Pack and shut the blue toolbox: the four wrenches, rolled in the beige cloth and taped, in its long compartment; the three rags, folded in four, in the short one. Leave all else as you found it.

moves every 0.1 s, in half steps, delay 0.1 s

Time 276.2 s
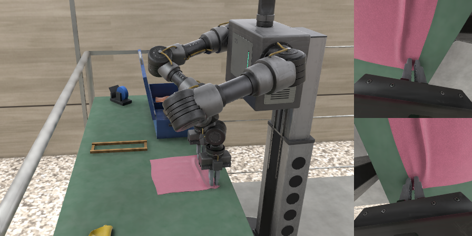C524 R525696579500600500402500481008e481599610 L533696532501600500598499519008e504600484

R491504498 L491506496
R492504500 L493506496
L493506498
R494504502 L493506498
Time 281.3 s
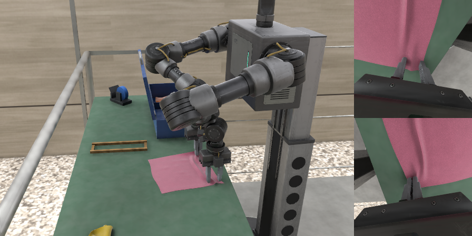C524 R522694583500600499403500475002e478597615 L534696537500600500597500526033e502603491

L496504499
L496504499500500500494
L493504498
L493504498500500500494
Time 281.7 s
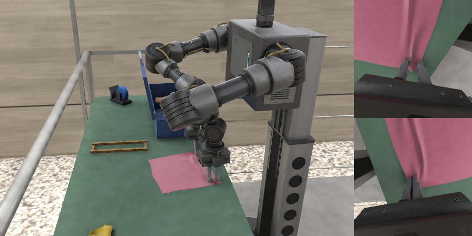C524 R522694583500600499403500475002e478597615 L534696537500600500597500526023e502602491

L493504498
L491504498500500500493
L491504498
L491504498501500502497
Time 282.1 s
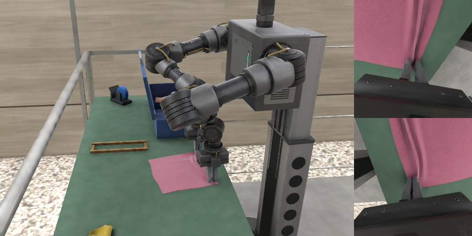C524 R522693583500600499403500475002e478597615 L532696537501600500597499525011e502602489

L493504496
L493504498500498500495
L493504498
L496504499500500500500
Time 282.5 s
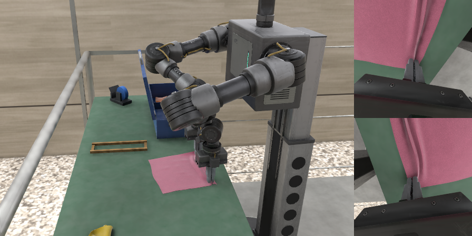C524 R522693583500600499403500475002e478597615 L531696536500600500597500526002e502601488

hold
L498504499
hold
hold
hold
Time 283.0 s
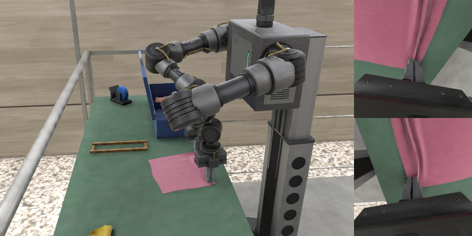C524 R522693583500600499403500475002e478597615 L530696536500600500597500526002e503601487

L498504499
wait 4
R498496499501500502500 L498498499501500504500
R498490499499500504500 L498490499502500506500
R498486499500500506500 L498480499500500506500
R496484499498500507500 L498472501500500508500
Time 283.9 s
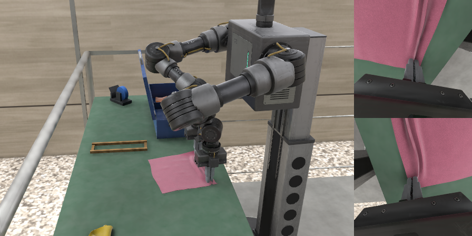C524 R521693583498600499403498475002e478596614 L530695536498600501597501526002e503601487

R494482502498500507500 L498470501
R494480502500500506500 L498470501502500506500
R491476498 L493468498
R488472495500500500500 L491468496502500501500
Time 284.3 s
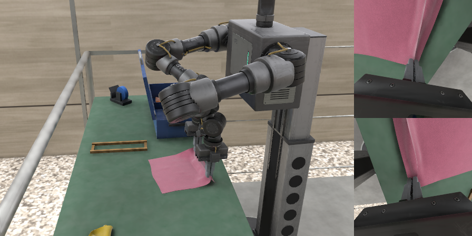C524 R520689583493600498404493475002e479592612 L529689536493600502596506526002e501595490

R480468495 L484466494504500499500
R476466494498500499500 L478466495
R471468493497500497500 L474470495504502499500
R469474492 L471476493503502497500
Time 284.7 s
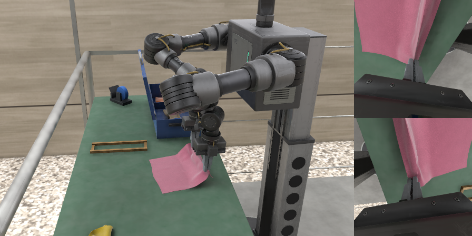C524 R516682582493600498404493475002e477586615 L526682535493600504596505526002e501587485

R467482492498500494500 L471482491503500495500
R466488490500500492500e486484535 L471488491502500493500
R464490491501500487500e487486537 L468492490503500489500
R463492491500500484500 L466492490504500484500
